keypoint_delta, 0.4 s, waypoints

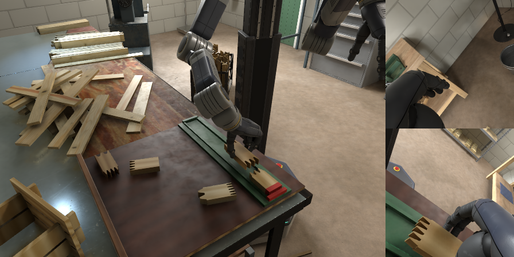R 125 524 653, 1 100 0, 86 0 51, 41, tips 16 16 125, 24 72 125, 6 71 126, -10 43 56, -22 42 51. L 417 274 659, 0 100 0, -19 0 98, 96, tips 15 12 123, 21 -106 124, 4 -106 125, -13 -107 122, -28 -104 102. Base. Camera 599, -2 56 83, 100 3 0

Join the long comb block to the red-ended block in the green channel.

R500503500514500507488500493t501522496i499490498m500489497r500499500l501500500 L500500500499500500499500500 B500500500
